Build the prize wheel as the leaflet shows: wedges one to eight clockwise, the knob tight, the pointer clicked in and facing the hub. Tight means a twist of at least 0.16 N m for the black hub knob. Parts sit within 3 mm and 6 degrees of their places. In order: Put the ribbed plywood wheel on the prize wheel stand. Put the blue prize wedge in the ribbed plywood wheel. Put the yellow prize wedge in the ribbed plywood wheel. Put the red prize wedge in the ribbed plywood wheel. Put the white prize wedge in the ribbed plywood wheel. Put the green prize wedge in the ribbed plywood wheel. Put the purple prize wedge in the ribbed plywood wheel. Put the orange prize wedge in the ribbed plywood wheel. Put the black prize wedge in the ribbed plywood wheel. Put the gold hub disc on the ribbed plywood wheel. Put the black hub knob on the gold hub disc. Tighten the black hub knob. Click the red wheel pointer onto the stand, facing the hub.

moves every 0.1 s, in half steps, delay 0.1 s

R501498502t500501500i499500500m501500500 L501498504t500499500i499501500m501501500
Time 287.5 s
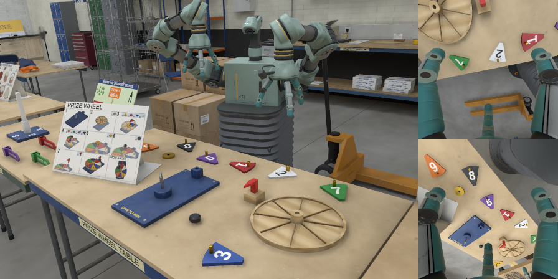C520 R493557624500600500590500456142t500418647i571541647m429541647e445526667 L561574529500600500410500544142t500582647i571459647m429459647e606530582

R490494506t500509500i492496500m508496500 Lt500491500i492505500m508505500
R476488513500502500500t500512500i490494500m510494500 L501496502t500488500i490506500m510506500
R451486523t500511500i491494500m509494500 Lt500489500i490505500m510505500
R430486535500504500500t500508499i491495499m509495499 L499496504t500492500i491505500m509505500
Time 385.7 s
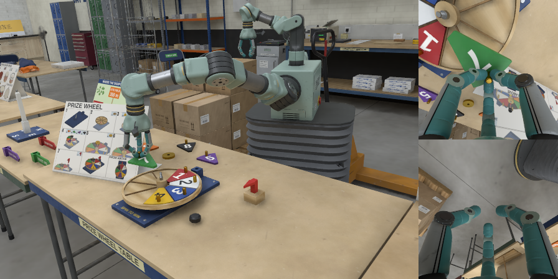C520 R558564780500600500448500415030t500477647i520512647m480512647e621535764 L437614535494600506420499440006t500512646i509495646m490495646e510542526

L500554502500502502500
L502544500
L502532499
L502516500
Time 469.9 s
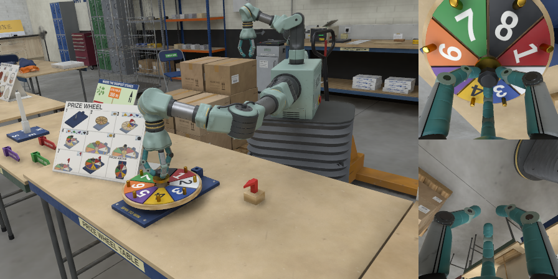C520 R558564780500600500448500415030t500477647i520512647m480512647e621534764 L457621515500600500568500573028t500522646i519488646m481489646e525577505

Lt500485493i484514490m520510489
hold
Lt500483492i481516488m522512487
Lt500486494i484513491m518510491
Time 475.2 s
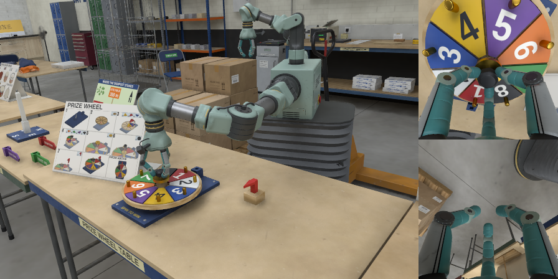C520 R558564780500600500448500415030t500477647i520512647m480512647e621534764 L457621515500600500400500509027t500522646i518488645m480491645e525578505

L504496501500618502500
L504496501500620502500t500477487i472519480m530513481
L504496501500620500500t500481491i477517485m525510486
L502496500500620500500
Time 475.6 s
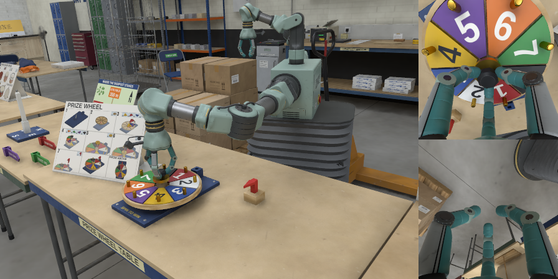C520 R558564780500600500448500415030t500477647i520512647m480512647e621534764 L457621515500600500434500575028t500522646i519489646m481490645e525578505

L502496499500620500500t500482491i478516486m524509487
L502496499500620500500
L502496499500620500500t500480491i476517485m526510486
L502496500500620500500t500477488i473518481m529512482
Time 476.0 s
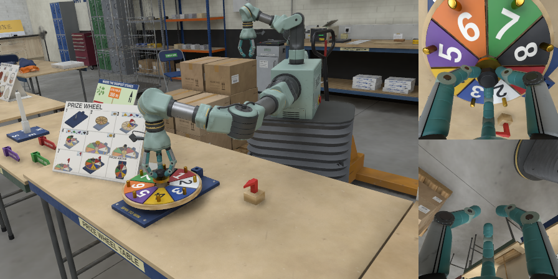C520 R558564780500600500448500415030t500477647i520512647m480512647e621534764 L457621515500600500505500600028t500522646i519489646m481490645e525578505

L502496500500620500500t500474486i470520478m532514479
L502496500500612500500t500473485i469521476m533515478
L502496500500576500500t500476488i472519480m530513482
L502496500500536500500t500474486i469520477m532514479
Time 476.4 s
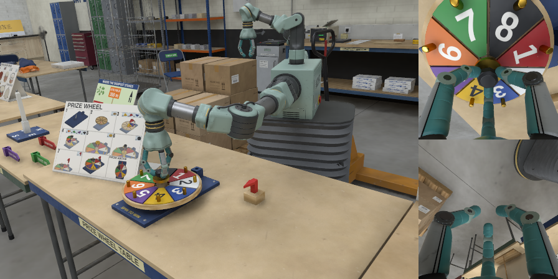C520 R558564780500600500448500415030t500477647i520512647m480512647e621534764 L457621515500600500563500578027t500522646i519489646m481490645e525578505

hold
L502496500500502500500
Lt500475486i470520478m531513480
hold
Lt500481490i476516485m524511486
L502496500500498502500t500493497i491506496m509504496
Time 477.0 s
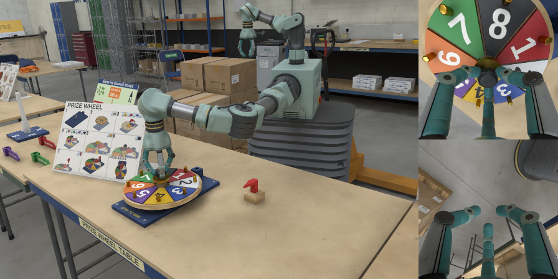C520 R558564780500600500448500415030t500477647i520512647m480512647e621534764 L457621515500600500570500572028t500522646i519489646m481490645e525578505

L502496500500494502500t500501500i501500500m499500500
L502496500500492500500t500502500i502499500m499499500
L502496500500488500500t500502500i503498500m498498500
L502498500500472500500t500503500i503498500m498498500
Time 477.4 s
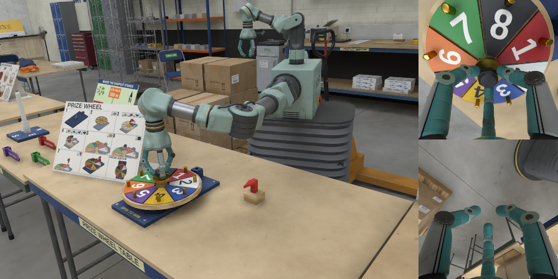C520 R558564780500600500448500415030t500477647i520512647m480512647e621534764 L457621515500600500566500575033t500525646i521488646m478489646e525578505

L502498500500448500500
L502498500500416500500
L502498500500392500500t500501500i502499500m498499500
L504498501500378500500t500501500m498498500
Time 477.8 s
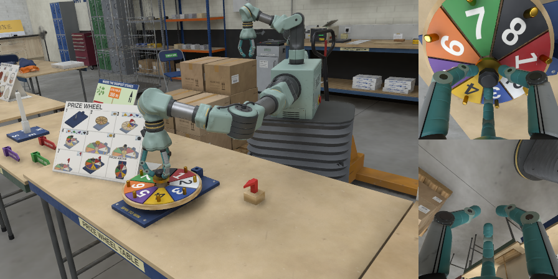C520 R558564780500600500448500415030t500477647i520512647m480512647e621534764 L457621515500600500525500597038t500528646i524486646m477487646e525578505

L504498501500372500500t500501500
L504496501500370500500t500501500
L502496500500372500500m499499501
L502498500500372500500
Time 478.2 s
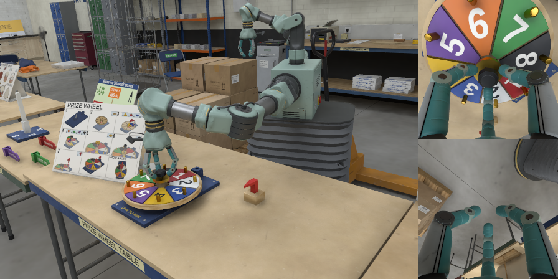C520 R558564780500600500448500415030t500477647i520512647m480512647e621534764 L457621515500600500446500584041t500529646i525486646m475486646e525578505

L502498500500372502500
L502498499500370502500
L502496499500370500500
L504498501500370500500
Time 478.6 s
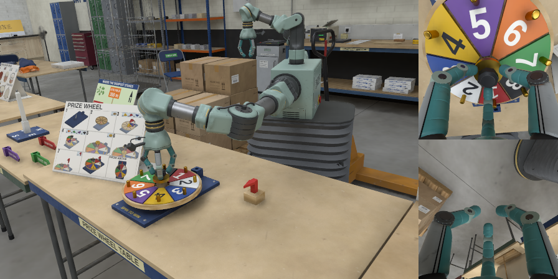C520 R558564780500600500448500415030t500477647i520512647m480512647e621534764 L457621515500600500404500528042t500529646i525486646m474485647e525578505

L502498500500372500500
L502498500500372500500
L502496500500372500500e498498500
L504498501500370500500
